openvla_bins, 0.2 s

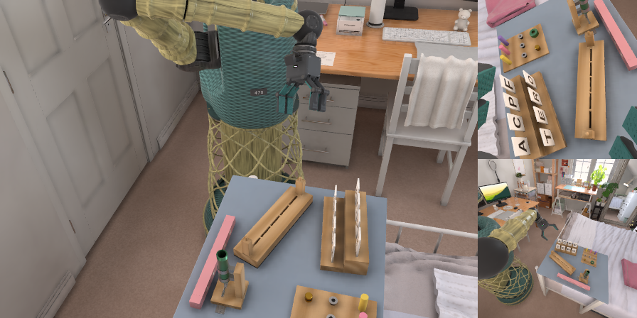R 163 -124 1175, -8 100 -3, -59 -2 81, 112. Camera 1839, -5 -76 -64

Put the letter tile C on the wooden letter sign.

126 131 126 127 130 129 255
